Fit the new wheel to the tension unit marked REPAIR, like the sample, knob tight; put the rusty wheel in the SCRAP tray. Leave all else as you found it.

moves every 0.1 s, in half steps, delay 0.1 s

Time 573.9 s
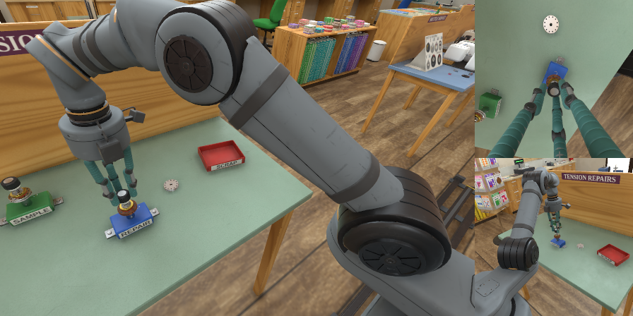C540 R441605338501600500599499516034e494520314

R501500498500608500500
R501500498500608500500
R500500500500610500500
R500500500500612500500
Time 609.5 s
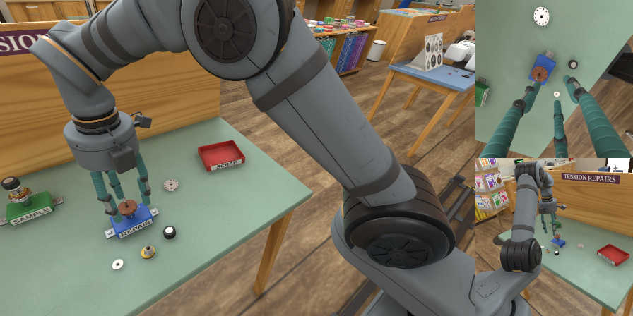C540 R447602331500600499596501528058e501511310

R468530540502500501500
R486560519
R494566505
R499552502
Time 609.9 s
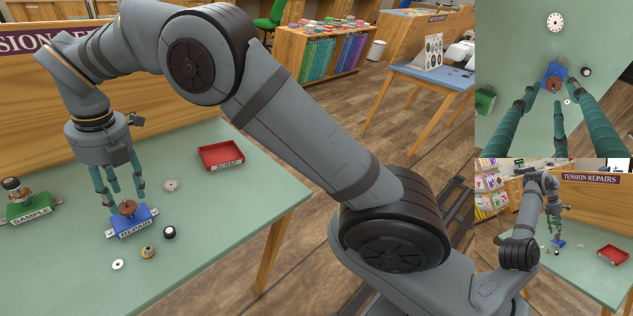C540 R442612338500600500596500528058e494522315

R500530500
hold
R500502500
hold
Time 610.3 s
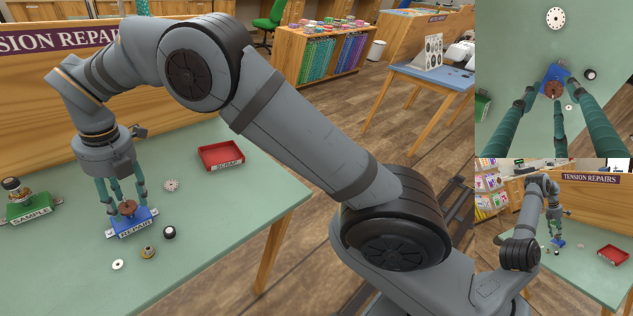C540 R442616338500600500596500528058e493523316

hold
R498500499500500500477
hold
hold
hold
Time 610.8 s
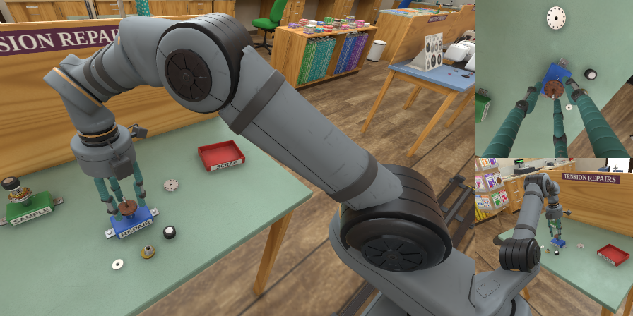C540 R441616338500600500596500528044e493523316

hold
R500498500
R500486500
R500470500
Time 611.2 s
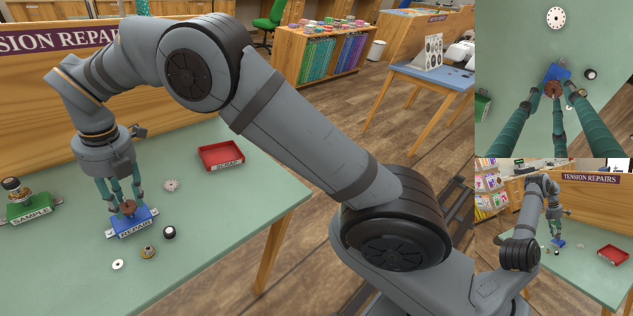C540 R441614338500600500596500528042e493522315

R500458500
R502452501
R508454509503500499500
R516462522507502498500
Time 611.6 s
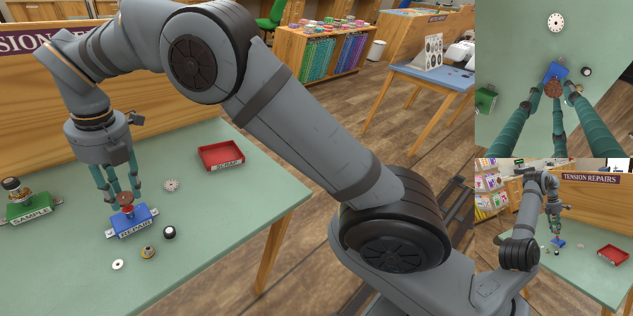C540 R442605338499600501596500529042e495518314

R532478546517508499500
R542492558525512500500
R543500558532512500500
R537504549534514498500
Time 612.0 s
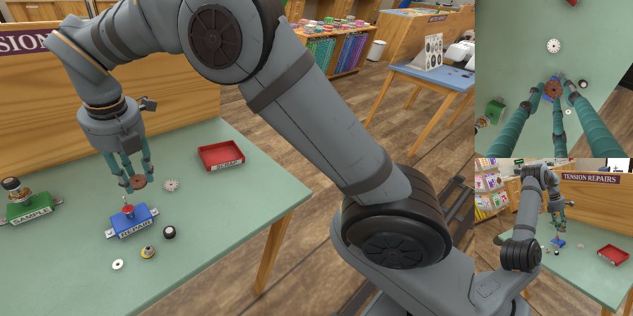C540 R450602349500598518598496521042e501512314

R532504546534516500500
R530504545533516502500
R532504544533516502500
R534506544532518504500
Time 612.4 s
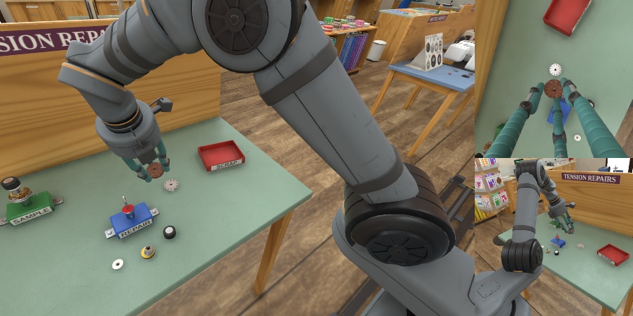C540 R457603359503591541600493507042e504509311

R535506547531518508500
R540508553530520510500
R547512563521524513500
R553516571511526518500
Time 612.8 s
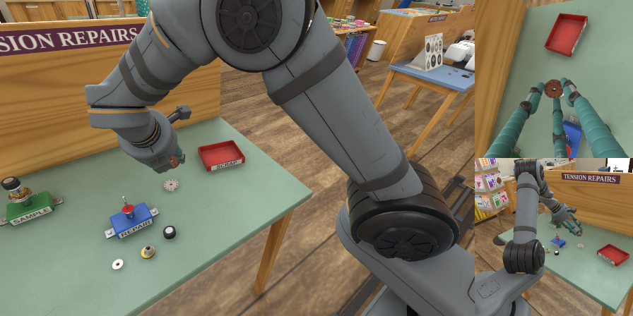C540 R466605371505581559600501491042e506509312

R553516570498526520500
R550516562486526519500
R542516551475522513500
R534516544471518512500
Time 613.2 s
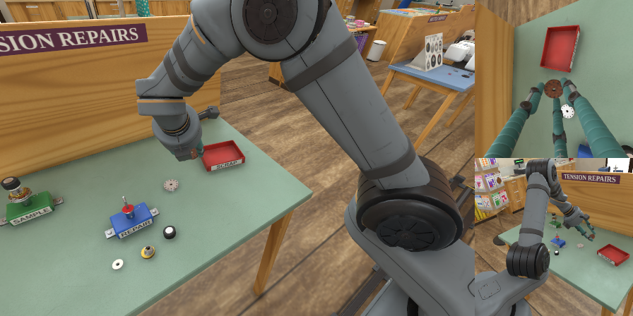C540 R477608385505586551595511472042e514509324

R530514539471518512500
R530512539469518511500
R530512537468516509500
R530514537468514507500
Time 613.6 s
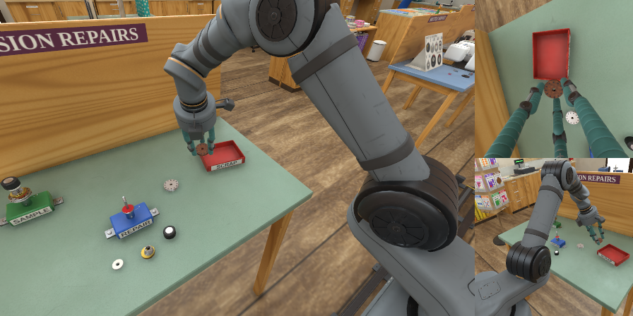C540 R483612393503596529590510457042e519513336

R531518541468514507500
R532520544468514507500
R537524548472510504500
R539528550480506502500
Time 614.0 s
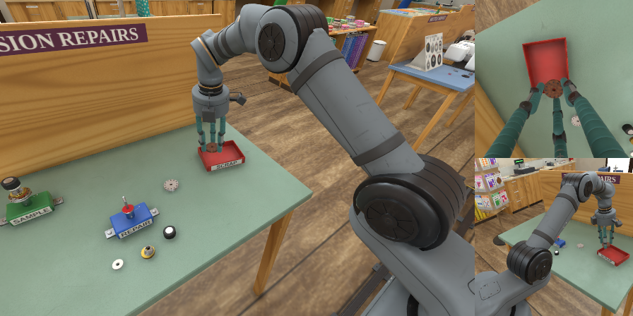C540 R490615401501600507585503447042e522522348

R526528536489504503500
R513522519
R502512507
hold
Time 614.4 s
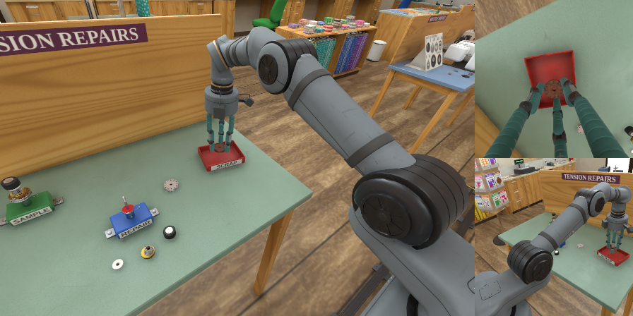C540 R495621407500600500584500445042e525536358

hold
hold
R508514502
R511528504
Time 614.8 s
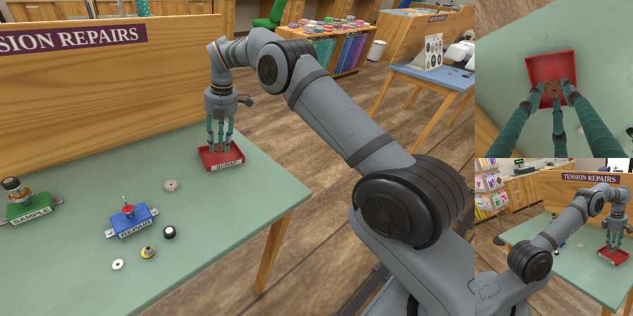C540 R495621407500600500584500445042e525536357

R510536503
R503534503
R500528500
R500518500
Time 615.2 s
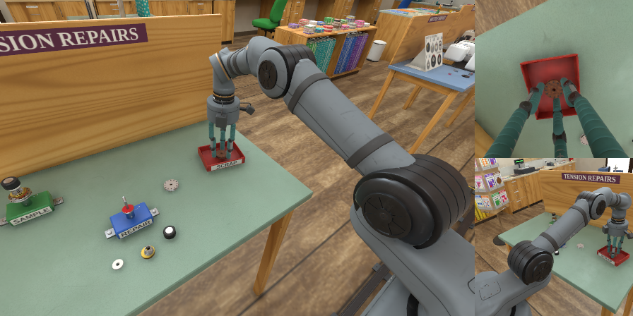C540 R497629408500600500584500445042e526538359

hold
hold
hold
R499502502
R499502502500500500512
